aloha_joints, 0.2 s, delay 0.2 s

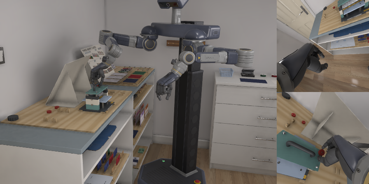R joints 29 97 -99 97 63 -99 120, 513 -175 139, 1 0 -100, 60 -80 1, 18, tips 16 24 124, 14 71 127, 7 44 70, -10 40 65, -22 39 57. L joints 97 88 -91 124 82 -54 9, 386 300 143, 0 0 -100, -94 34 0, 12, tips 15 -28 124, 15 -66 126, 6 -44 74, -10 -40 66, -22 -39 59. Torso joints 590. Base. Camera 1335 1346 569, -58 -77 -27, -80 60 1
[1.691, 1.531, -1.589, 2.164, 1.429, -0.941, 0.158, 0.13, 0.015, -0.028, 0.124, 0.015, -0.066, 0.126, 0.006, -0.044, 0.074, -0.010, -0.040, 0.066, -0.022, -0.039, 0.059, 0.512, 1.690, -1.730, 1.693, 1.106, -1.727, 2.102, 0.19, 0.016, 0.024, 0.124, 0.014, 0.071, 0.127, 0.007, 0.044, 0.070, -0.010, 0.040, 0.065, -0.022, 0.039, 0.057, 0.590, 0.000, 0.000, 0.000]

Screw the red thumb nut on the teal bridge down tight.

[1.688, 1.531, -1.589, 2.161, 1.429, -0.941, 0.158, 0.13, 0.015, -0.028, 0.124, 0.015, -0.066, 0.125, 0.006, -0.044, 0.074, -0.010, -0.041, 0.065, -0.021, -0.039, 0.059, 0.513, 1.690, -1.730, 1.692, 1.105, -1.722, 2.093, 0.20, 0.015, 0.023, 0.124, 0.014, 0.071, 0.126, 0.006, 0.043, 0.073, -0.010, 0.040, 0.065, -0.021, 0.040, 0.058, 0.590, 0.000, 0.000, 0.000]
